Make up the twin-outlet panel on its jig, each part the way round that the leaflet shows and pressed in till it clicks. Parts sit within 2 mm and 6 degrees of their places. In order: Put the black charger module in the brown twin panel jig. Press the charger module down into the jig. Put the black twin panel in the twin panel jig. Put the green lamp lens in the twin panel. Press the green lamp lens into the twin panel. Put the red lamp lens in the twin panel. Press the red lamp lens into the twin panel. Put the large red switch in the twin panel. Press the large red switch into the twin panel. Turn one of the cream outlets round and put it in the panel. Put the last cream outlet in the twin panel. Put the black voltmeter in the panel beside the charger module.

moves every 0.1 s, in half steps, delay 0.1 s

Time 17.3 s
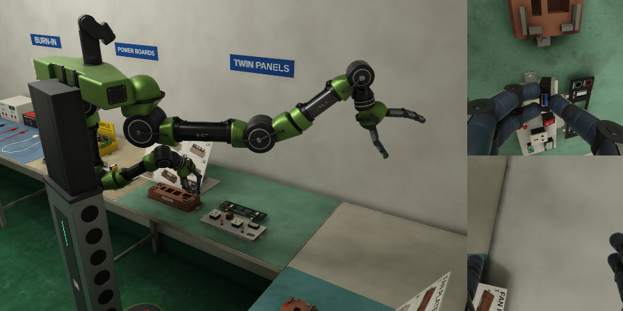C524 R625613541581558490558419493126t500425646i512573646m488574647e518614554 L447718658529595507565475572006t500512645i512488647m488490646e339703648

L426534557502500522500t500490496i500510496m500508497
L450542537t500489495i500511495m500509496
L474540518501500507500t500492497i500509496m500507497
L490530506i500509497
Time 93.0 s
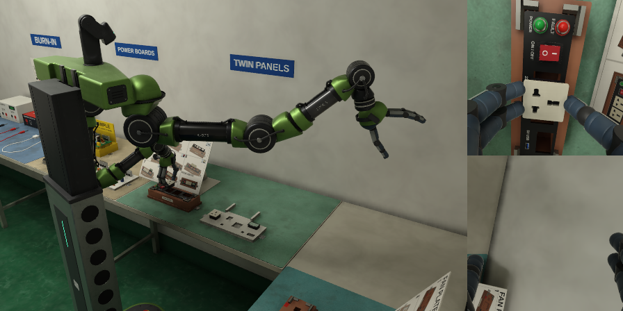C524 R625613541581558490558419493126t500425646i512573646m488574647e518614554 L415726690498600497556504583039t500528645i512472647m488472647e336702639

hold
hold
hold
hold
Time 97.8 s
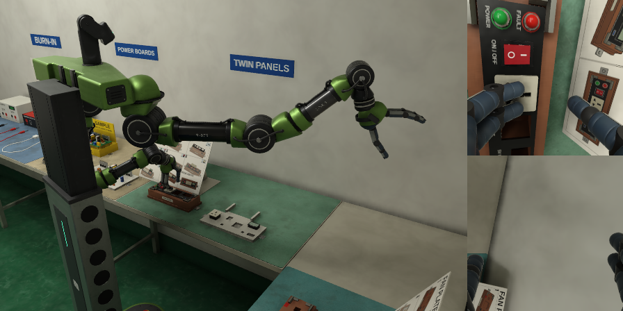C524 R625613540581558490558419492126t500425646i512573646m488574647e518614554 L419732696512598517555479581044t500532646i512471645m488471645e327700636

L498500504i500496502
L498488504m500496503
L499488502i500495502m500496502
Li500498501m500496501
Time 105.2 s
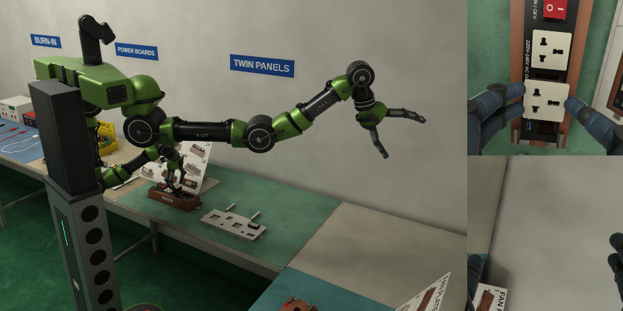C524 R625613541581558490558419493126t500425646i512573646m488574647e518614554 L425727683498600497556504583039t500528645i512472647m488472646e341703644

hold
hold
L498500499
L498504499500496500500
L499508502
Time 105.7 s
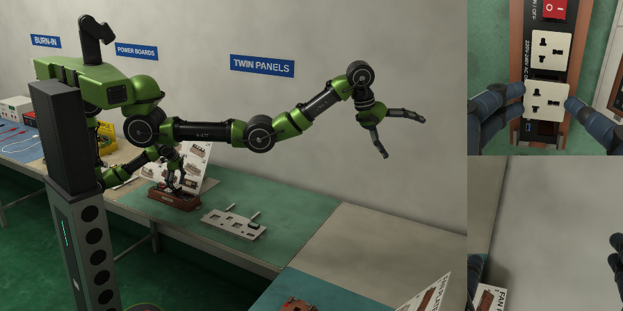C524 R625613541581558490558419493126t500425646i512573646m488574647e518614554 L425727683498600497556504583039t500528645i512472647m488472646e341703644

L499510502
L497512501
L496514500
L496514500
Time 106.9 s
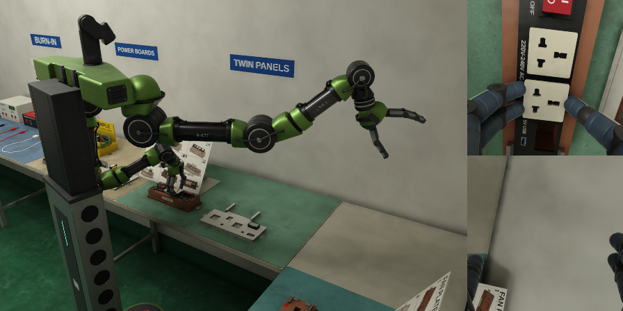C524 R625613541581558490558419493126t500425646i512573646m488574647e518614554 L425734684498600497554504584039t500528645i512472647m488472646e339703643

hold
Lt500491498i500509498m500509498
Lt500497500i500503500m500503500
Lt500501500i500499500m500499500
Lt500502500i500498500m500498500
Lt500503500i500497500m500497500
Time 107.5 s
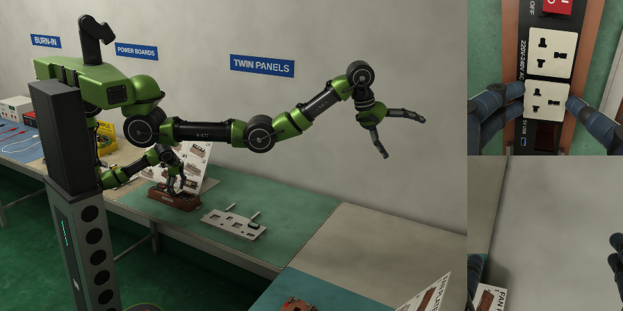C524 R625613541581558490558419493126t500425646i512573646m488574647e518614554 L425734684498600497554504584042t500530645i512471647m488471647e339703643

hold
Li500498500
hold
L497496501
L497486501t500501500
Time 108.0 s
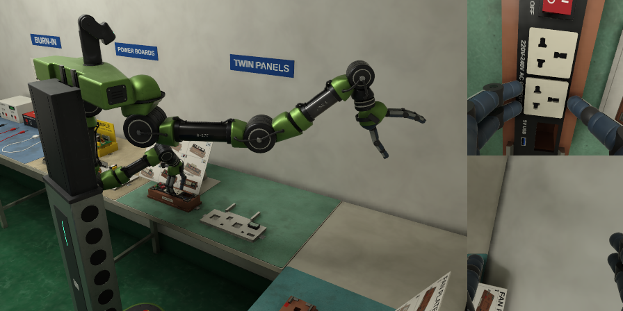C524 R625613541581558490558419493126t500425646i512573646m488574647e518614554 L425734684498600497554504584046t500532645i512469647m488469647e339703643

L501476503502500496500
L505476512512500491500
L511482522524500486500
L514488528531500481500
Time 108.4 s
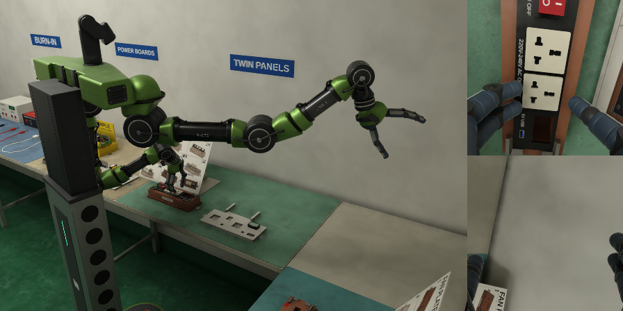C524 R625613541581558490558419493126t500425646i512573646m488574647e518614554 L426730685502600503554497584047t500533645i512468647m488469647e338703643

L516492529532500479500
L510500519522500485500
L504510509
L499518502
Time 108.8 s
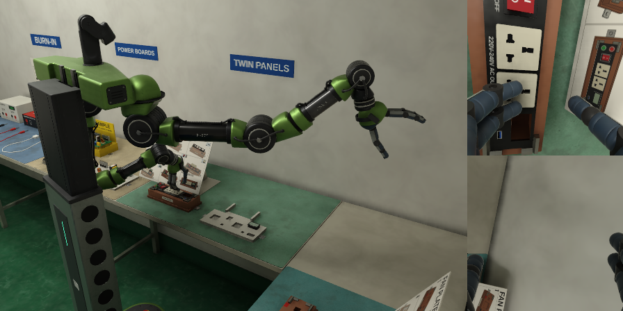C524 R625613541581558490558419493126t500425646i512573646m488574647e518614554 L429730689511598517553480582047t500533645i512468647m488469647e333702642

L497522501
L497522501
L497524501i500499500
hold
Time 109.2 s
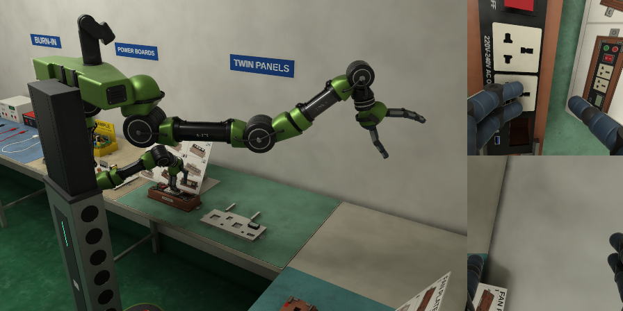C524 R625613540581558490558419492126t500425646i512573646m488574647e518614554 L429732689512598517553480582046t500533645i512470645m488470646e333702642

L498518504i500497501m500497501
L500502504i500496502m500496502
L498488504
L498488504503500499500i500496502m500496502
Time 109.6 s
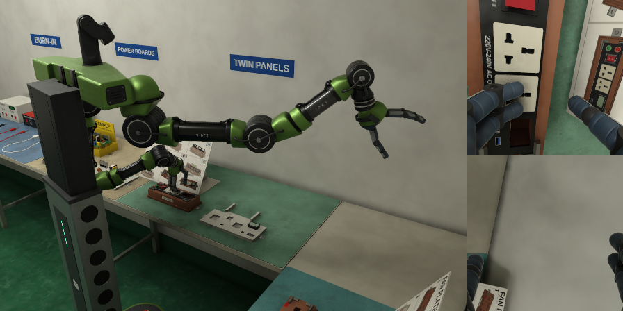C524 R625613541581558490558419493126t500425646i512573646m488574647e518614555 L429732689511598516553480582047t500533645i512469646m488469646e333702642

Lm500497501
Li500501500m500501500
hold
hold
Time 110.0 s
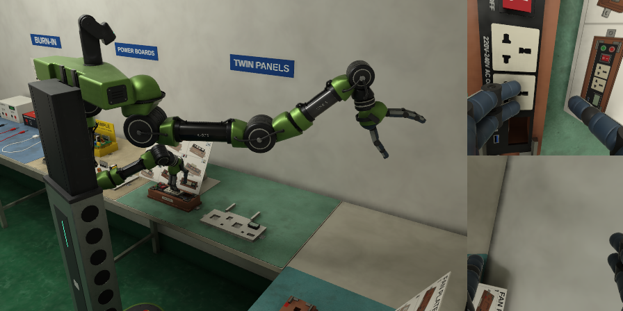C524 R625613541581558490558419493126t500425646i512573646m488574647e518614554 L429731690511598517553479582048t500533645i512467647m488467647e333702642

L498494499t500499500m500502499
L504470497501500498500i500502499
L512446491501500494500t500494499i500505499m500505499
L534434471500500487500t500499500i500501500m500501500
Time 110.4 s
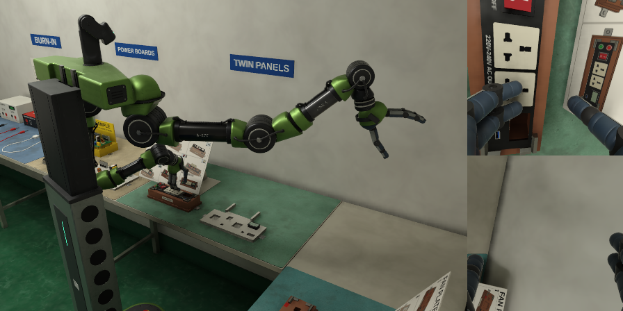C524 R625613541581558490558419493126t500425646i512573646m488574647e518614554 L430727689513598518553478582045t500531645i512470646m488470646e334702643

L560440448500502479500t500494499i500505500m500505500
L583458431497504471500t500499500i500502500m500502500
L597476423496504466500t500496500i500503500m500503500
L600490420491504463500t500501501i500501500m500500501
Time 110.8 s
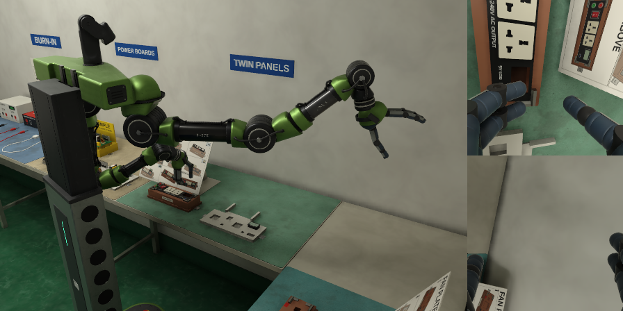C524 R625613541581558490558419493126t500425646i512573646m488574647e518614554 L443718679527595517551471581038t500528645i512473646m488473646e339703646

L600498420489504462500
L600500420487504466500m500499500
L600500420486506472500i500499500
L601500419485506481500
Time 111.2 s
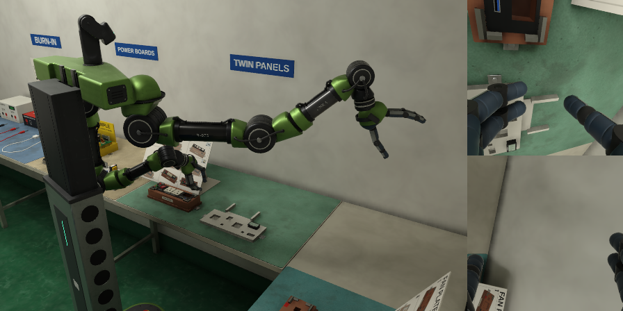C524 R625613541581558490558419493126t500425646i512573646m488574647e518614554 L461718664545589509546468582038t500528646i512473646m488473647e346704647

L601500419486504488500
L603500419488504493500
L603498419489502496500
L605496420490502506500
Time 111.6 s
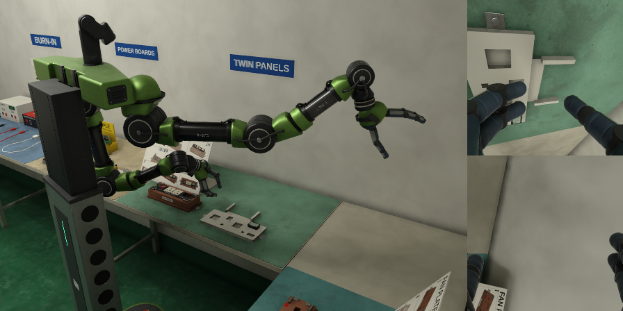C524 R625613541581558490558419493126t500425646i512573646m488574647e518614554 L479718650550587502546471584039t500528646i512472646m488473646e361703645

L605496420489502519500
L603496424492502532500
L599498426492502539500
L593500430495502543500
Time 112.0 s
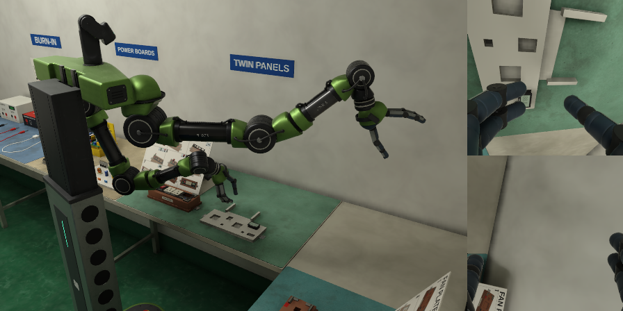C524 R625613541581558490558419493126t500425646i512573646m488574647e518614554 L497719636536593497551483585039t500528646i512472646m488473646e386696639

L586504433496502545500
L579516438499502543500
L574528444500502538500
L556542455501500532500
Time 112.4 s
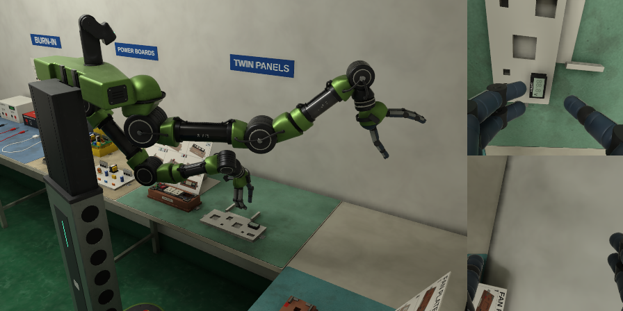C524 R625613541581558490558419493126t500425646i512573646m488574647e518614554 L511722625511599497554497584039t500528646i512472646m488473646e411679632

L537554470500500525500
L518556485500500516500
L504548493
L498530499
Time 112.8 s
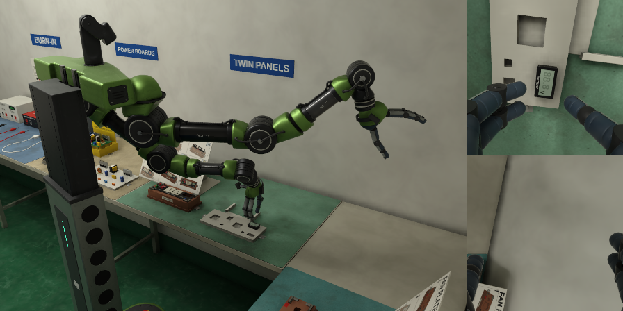C524 R625613541581558490558419493126t500425646i512573646m488574647e518614554 L516730620499600497554503584039t500528646i512472646m488473646e422667629

L496514500
hold
hold
hold
L496526500500502500500
